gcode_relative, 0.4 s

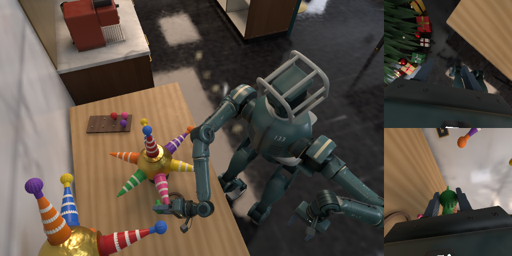R 671 -116 215, 63 -72 -30, 23 -20 95, 39. L 335 337 269, 25 0 -97, 0 -100 0, 66. Base. Camera 821 269 1334, -40 -43 -81, -73 69 -1

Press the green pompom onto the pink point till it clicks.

T1 G91 G1 X-12.1 Y42.5 Z-64.3 A-3.4 B0.2 C0.8 S34.8
